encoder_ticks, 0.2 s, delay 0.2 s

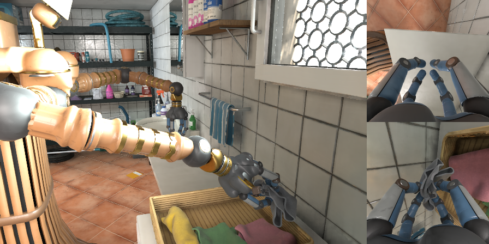R joints 95 99 -109 109 55 -16 -91, 710 -641 212, 84 1 -55, -39 71 -59, 17, tips 0 -19 176, 21 3 176, 2 18 175, -19 -3 176. L joints 48 94 -98 104 92 -80 -79, 678 227 132, 0 0 -100, 71 71 0, 23, tips 0 21 179, 21 0 179, -1 -21 179, -21 0 179. Torso joints 278. Base. Camera 253 -1242 611, 29 92 -25, 95 -30 -1
3126,3176,811,3293,2669,1861,1011,17,0,-19,176,21,3,176,2,18,175,-19,-3,176,2591,3119,928,3234,3094,1132,1150,23,0,21,179,21,0,179,-1,-21,179,-21,0,179,278,0,0,2048

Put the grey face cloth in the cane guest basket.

3133,3133,821,3280,2628,1859,1011,2,0,-11,172,5,0,168,0,5,168,-4,0,168,2592,3119,928,3233,3094,1133,1149,23,0,21,179,20,0,179,-1,-21,179,-21,0,179,278,0,0,2048
